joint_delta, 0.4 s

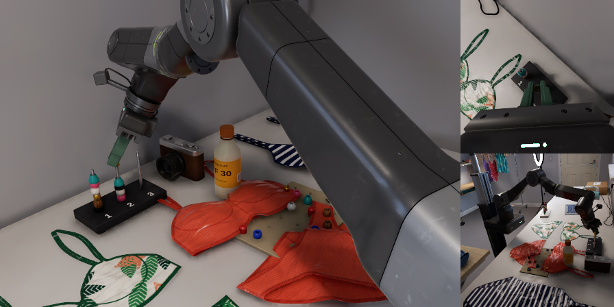R joints 5 72 27 29 70 108, 846 -30 125, 25 43 -87, 86 -51 0, 13. Torso joints 457. Base. Camera 77 274 526, 70 -55 -45, -62 -78 -1

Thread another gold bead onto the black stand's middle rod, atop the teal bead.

R501517505505480488487 B500500500
